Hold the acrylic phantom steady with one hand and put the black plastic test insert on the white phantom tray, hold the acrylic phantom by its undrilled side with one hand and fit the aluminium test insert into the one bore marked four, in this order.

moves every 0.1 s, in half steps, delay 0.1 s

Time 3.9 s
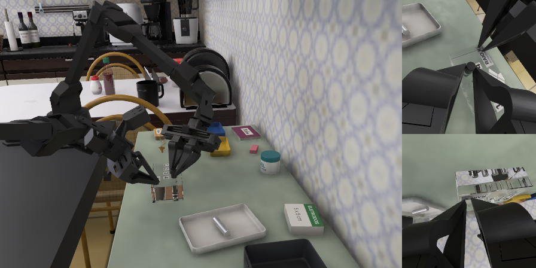C521 R475591416565571528462498592008 L485589424465565433412502548012

L514474498497500494500
L516464496497498491500
L517452495
L516440493496500490500
L516426493
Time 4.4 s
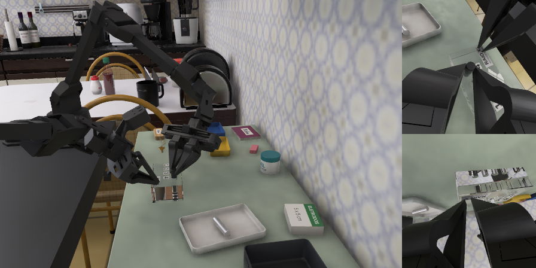C521 R475591416565571528462498592008 L485588424464565433412501548012

L516416493495502486500
L520398492491510473500
L529386490486520456500
L546392482481536430500
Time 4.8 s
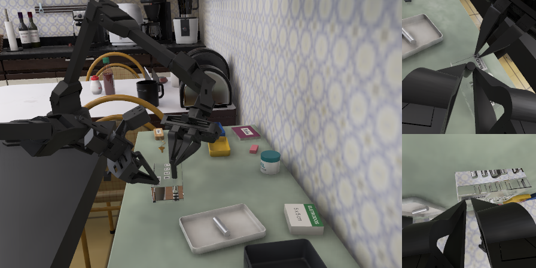C521 R475591416565571528462498592008 L486581423465566433414505551012

L558416474481548412500
L561454460482556402500
L561480448484560400500
L561490443487562398500
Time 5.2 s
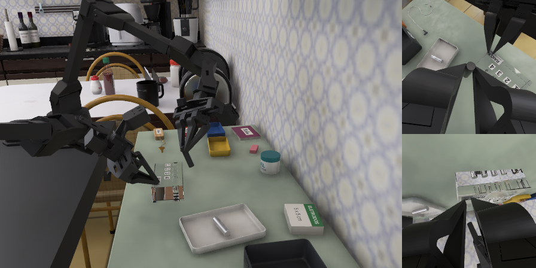C521 R475591416565571528462498592008 L494573420477572434443545569012

L561498443491564399500
L561500443495564398500
L561498443498566398500
L560496441501566398500
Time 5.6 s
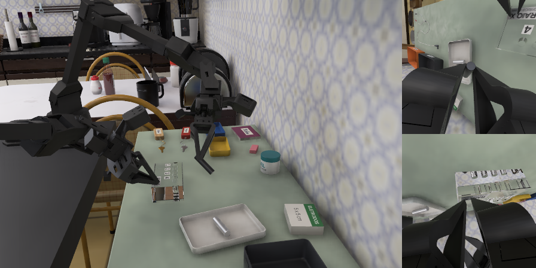C521 R475591416565571528462498592008 L502575411494576435504565576012

L560494441504566398500
L560494441508564400500
L561494443511564400500
L559498445512558407500
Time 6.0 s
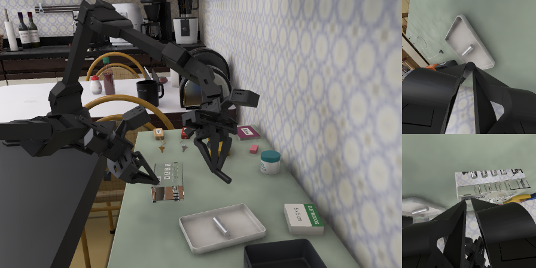C521 R475591416565571528462498592008 L510577403512576436565543563012

L556502448511550418500
L547514456508532441500
L537524466503518462500
L528524474499508479500
